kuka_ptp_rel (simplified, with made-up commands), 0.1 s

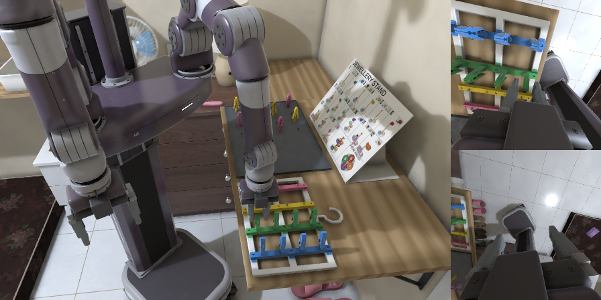R joints 21 23 4 146 2 6 -2, 281 -271 271, 1 0 -100, -34 -94 0, 94. L joints -19 42 47 77 1 13 -24, 406 66 93, 1 -1 -100, -68 -73 0, 30. Torso joints 890. Base. Camera 743 -407 802, -53 56 -63, 74 67 -3

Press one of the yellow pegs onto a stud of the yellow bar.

R: PTP_REL {A1 -0.04, A2 -0.02, A3 -0.01, A4 0.01, A5 0.00, A6 0.02, A7 0.05}
L: PTP_REL {A1 1.71, A2 -4.08, A3 0.68, A4 3.49, A5 0.06, A6 -0.11, A7 -0.52}
